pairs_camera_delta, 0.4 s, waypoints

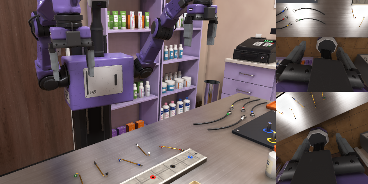R -173 -50 627, 0 95 32, -90 14 -40, 81. L 216 -175 812, -1 95 30, -88 14 -45, 94. Camera 381, 1 -95 -30

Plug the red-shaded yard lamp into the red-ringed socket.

R: position x=+66 y=+21 z=+13 rotation rx=+9.5 ry=+31.1 rz=+0.5 grip=-17 | L: position x=+0 y=+0 z=+0
